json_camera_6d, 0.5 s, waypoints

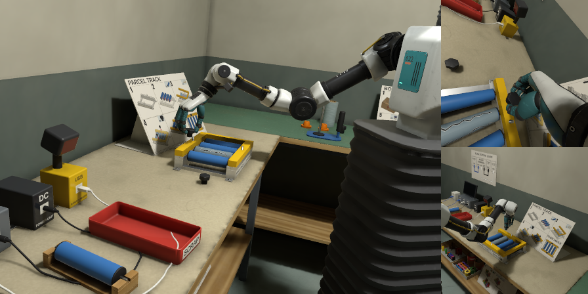R -107 -62 1326, -10 95 30, -85 8 -53, 29, tips 15 26 124, 21 70 125, 3 69 125, -13 68 121, -27 66 110. Base. Camera 479, 10 -95 -30
{"arm": {"position": [-0.107, -0.062, 1.326], "rotation": [0.521, 0.311, -0.795, -0.847, 0.078, -0.525], "gripper": 0.029, "thumb": [0.015, 0.026, 0.124], "index": [0.021, 0.070, 0.125], "middle": [0.003, 0.069, 0.125], "ring": [-0.013, 0.068, 0.121], "little": [-0.027, 0.066, 0.110]}, "base": [0.000, 0.000, 0.000]}

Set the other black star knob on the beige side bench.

{"arm": {"position": [-0.129, -0.027, 1.213], "rotation": [0.363, 0.322, -0.874, -0.926, 0.019, -0.377], "gripper": 0.013, "thumb": [0.016, 0.041, 0.120], "index": [0.021, 0.062, 0.123], "middle": [0.004, 0.064, 0.124], "ring": [-0.013, 0.065, 0.121], "little": [-0.027, 0.066, 0.110]}, "base": [0.000, 0.000, 0.000]}
